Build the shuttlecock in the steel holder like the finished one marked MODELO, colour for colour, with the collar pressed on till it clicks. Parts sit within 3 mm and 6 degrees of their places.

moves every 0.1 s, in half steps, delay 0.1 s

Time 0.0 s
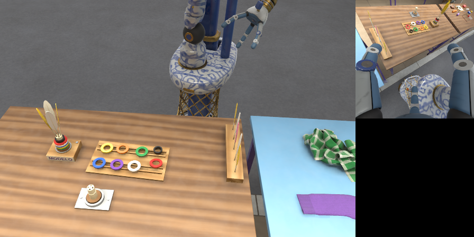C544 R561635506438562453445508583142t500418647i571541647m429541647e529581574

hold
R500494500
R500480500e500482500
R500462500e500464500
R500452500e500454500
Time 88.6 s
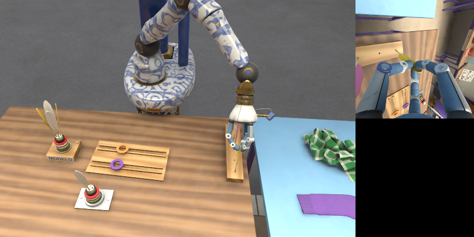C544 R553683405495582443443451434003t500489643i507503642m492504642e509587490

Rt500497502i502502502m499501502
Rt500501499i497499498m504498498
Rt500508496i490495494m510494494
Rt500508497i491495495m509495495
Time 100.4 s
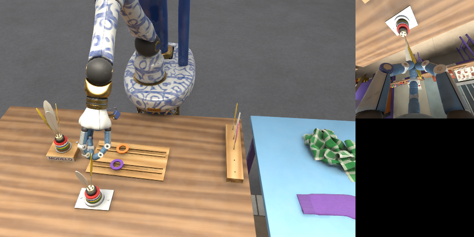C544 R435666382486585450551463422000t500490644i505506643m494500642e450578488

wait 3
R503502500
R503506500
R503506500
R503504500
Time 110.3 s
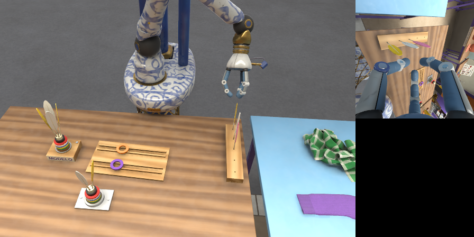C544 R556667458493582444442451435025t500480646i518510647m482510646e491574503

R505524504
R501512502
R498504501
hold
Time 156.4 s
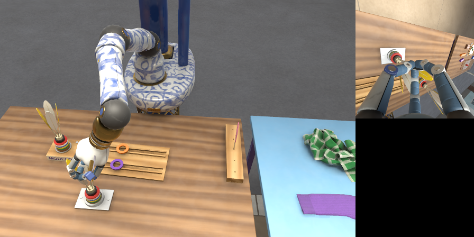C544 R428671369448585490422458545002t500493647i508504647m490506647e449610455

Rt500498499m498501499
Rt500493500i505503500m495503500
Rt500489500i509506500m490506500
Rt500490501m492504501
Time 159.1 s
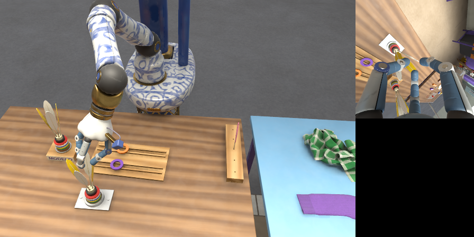C544 R435658372464588468415455473026t500479646i518510647m482510647e441594470

R509502518503448508500
R508502517502448509500
R506504518501448512500
R505504519501450512500
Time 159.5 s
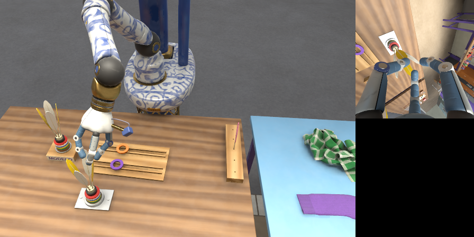C544 R437658375472586458434451443026t500479646i518510647m482510647e435590478

R505508519500460510500
R506510518499472506500
R504510512500486503500e488498514
R501510507e491502505
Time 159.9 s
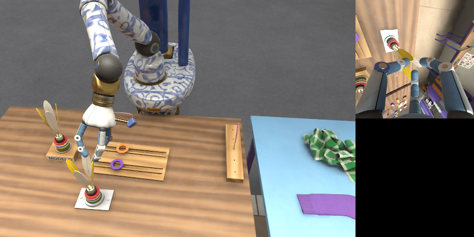C544 R439660379479584451454447429026t500479646i518510647m482510647e432586485

R498508501500500500500
R500502500
hold
hold
hold
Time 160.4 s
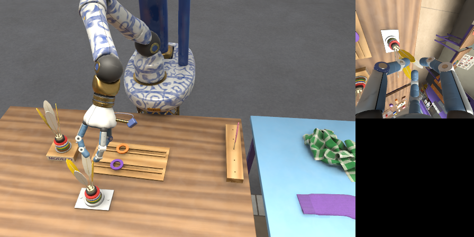C544 R439661379479584450455447429026t500479646i518510647m482510647e431587486

R498506494
R497514487
R495522486
R495524491
R496524498
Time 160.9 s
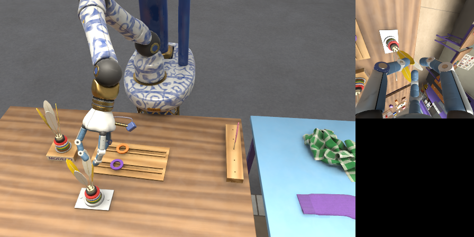C544 R438663377479584451454447429026t500479646i518510647m482510647e430588484

R494526502
R494526502
R493522501
R496516501
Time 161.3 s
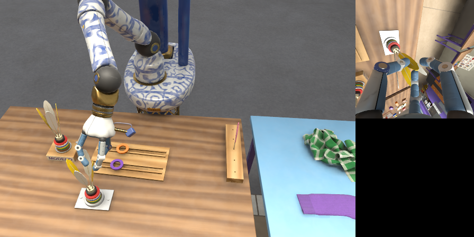C544 R437669377479584451454447429026t500479646i518510647m482510647e429590483

R498510501
R500504500
hold
R500500500
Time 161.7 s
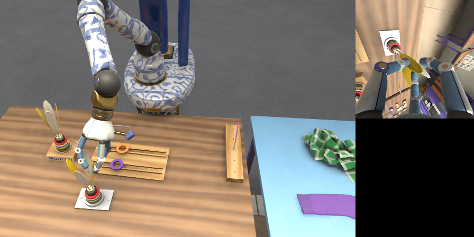C544 R436671377479584451454447429026t500479646i518510647m482510647e429590482

hold
Rt500502500i497499500m503498500
Rt500505500i495497500m505497500
Rm505497500
Rt500505500i495497499m505497499
Rt500505500i495497499m505497499
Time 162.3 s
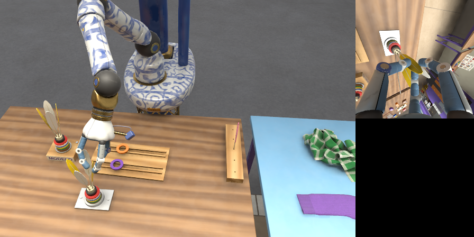C544 R436671377479584451454447429018t500483646i515508647m485508647e429590482

Rt500505500i495497500m505497500
Rt500505500m504498500
Rt500505500i496498500m504498500
Rt500505500i495497500m505497500
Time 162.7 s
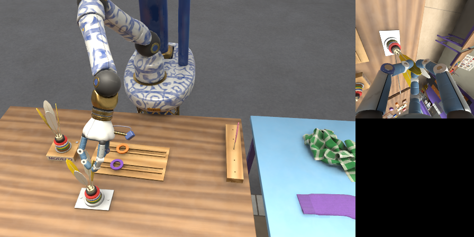C544 R436671377479584451454447429006t500489647i509505647m491505647e429590482

Rt500503500m501500500
Rt500501499i498499499m503498498
Rt500504497i494497496m507495495
Rt500507496i492496494m510493493
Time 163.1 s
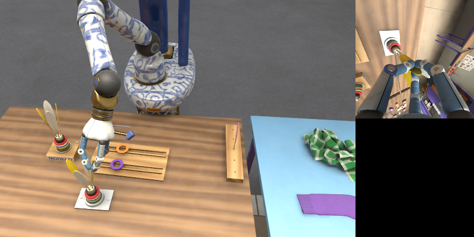C544 R436671377479584451454447429002t500491647i507504647m491505647e429590482

hold
Rm509494495
hold
Ri492497496
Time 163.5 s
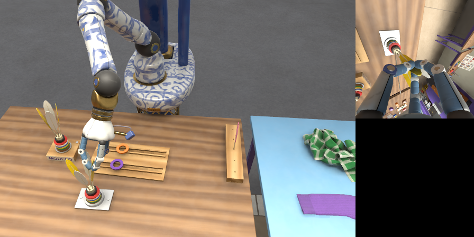C544 R436671377479584451454447429000t500492646i507503646m492504647e429590482

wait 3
Rt500503499i496498498m505497498
Rt500500499i500499500m501500500
Rt500499500i501501500m499500500
Rt500498500i501501500m499501500
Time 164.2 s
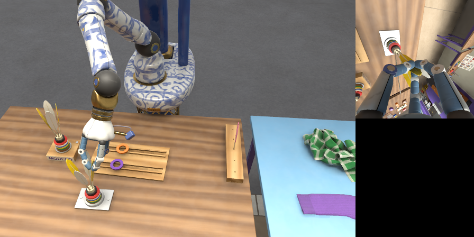C544 R436671377479584451454447429002t500491646i507503647m491505647e429590482

Rt500498500i502502499m498501499
Rt500497500i502502500m498501500
Rt500492500i508505500m493504499
Rt500490500i509506500m492505499
